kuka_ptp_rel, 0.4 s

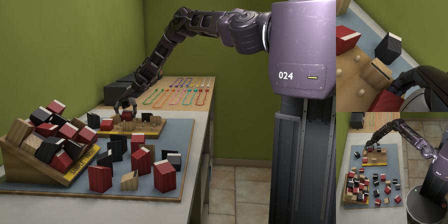R joints 58 113 -130 67 41 17 88, 62 -712 50, 2 1 -100, 58 -81 0, 47, tips 12 9 104, 20 69 105, 5 68 105, -8 35 48, -18 34 44. Torso joints 668. Base. Camera 877 276 393, -71 -66 -25, -67 74 -2

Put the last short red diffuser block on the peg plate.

PTP_REL {A1 -12.01, A2 3.78, A3 11.22, A4 4.86, A5 -2.98, A6 0.98, A7 3.10}
GRIP(50.6)
SET_thumb({thumb_x -0.1, thumb_y -2.2, thumb_z -0.2})
SET_index({index_x 0.1, index_y 2.6, index_z -0.1})
SET_middle({middle_x 0.0, middle_y 3.5, middle_z 0.1})
SET_ring({ring_x 0.1, ring_y -0.1, ring_z 4.6})
SET_little({little_x -0.1, little_y 1.0, little_z 2.2})
